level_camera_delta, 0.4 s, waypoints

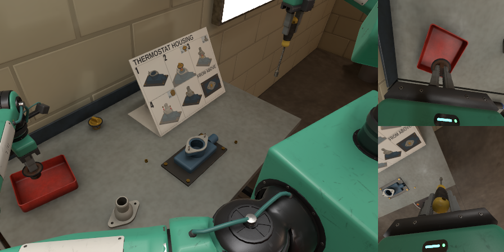R 374 375 930, 0 100 0, 83 0 56, 33. L -403 623 492, 0 100 1, 76 0 -65, 9. Base. Camera 738, 4 67 74, 100 -6 0

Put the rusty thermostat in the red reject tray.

R501500500500500500490 L496503499500500501491 B500500500
